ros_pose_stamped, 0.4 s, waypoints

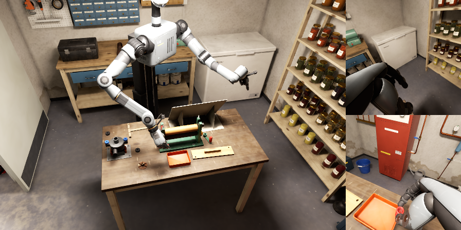R 472 -414 165, 16 39 -91, 80 -59 -11, 6, tips 17 30 123, 25 59 125, 6 45 65, -13 42 58. L 657 325 309, 38 17 -91, 58 -81 9, 19, tips 16 -22 123, 26 -71 125, 6 -44 75, -13 -40 67. Base. Camera 1098 -1154 1288, -46 59 -66, 78 62 1
right_pose: {position: {x: 0.4719, y: -0.4141, z: 0.1655}, orientation: {x: -0.877, y: -0.430, z: -0.163, w: 0.140}}
right_gripper: {position: 0.0056}
right_thumb: {thumb_x: 0.0165, thumb_y: 0.0300, thumb_z: 0.1231}
right_index: {index_x: 0.0246, index_y: 0.0591, index_z: 0.1248}
right_middle: {middle_x: 0.0056, middle_y: 0.0449, middle_z: 0.0655}
right_ring: {ring_x: -0.0135, ring_y: 0.0422, ring_z: 0.0584}
left_pose: {position: {x: 0.6566, y: 0.3252, z: 0.3088}, orientation: {x: -0.928, y: -0.306, z: -0.214, w: 0.021}}
left_gripper: {position: 0.0187}
left_thumb: {thumb_x: 0.0164, thumb_y: -0.0221, thumb_z: 0.1235}
left_index: {index_x: 0.0257, index_y: -0.0706, index_z: 0.1251}
left_middle: {middle_x: 0.0056, middle_y: -0.0439, middle_z: 0.0747}
left_ring: {ring_x: -0.0131, ring_y: -0.0404, ring_z: 0.0667}
base: {forward: 0.0000, left: 0.0000, turn_left: 0.000}

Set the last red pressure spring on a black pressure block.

right_pose: {position: {x: 0.4949, y: -0.3095, z: 0.2110}, orientation: {x: -0.765, y: -0.606, z: -0.134, w: 0.174}}
right_gripper: {position: 0.0000}
right_thumb: {thumb_x: 0.0178, thumb_y: 0.0368, thumb_z: 0.1215}
right_index: {index_x: 0.0245, index_y: 0.0527, index_z: 0.1229}
right_middle: {middle_x: 0.0056, middle_y: 0.0450, middle_z: 0.0655}
right_ring: {ring_x: -0.0132, ring_y: 0.0415, ring_z: 0.0590}
left_pose: {position: {x: 0.6567, y: 0.3254, z: 0.3087}, orientation: {x: -0.928, y: -0.306, z: -0.213, w: 0.021}}
left_gripper: {position: 0.0183}
left_thumb: {thumb_x: 0.0165, thumb_y: -0.0220, thumb_z: 0.1235}
left_index: {index_x: 0.0259, index_y: -0.0706, index_z: 0.1251}
left_middle: {middle_x: 0.0056, middle_y: -0.0441, middle_z: 0.0744}
left_ring: {ring_x: -0.0131, ring_y: -0.0404, ring_z: 0.0668}
base: {forward: 0.0003, left: 0.0000, turn_left: 0.001}
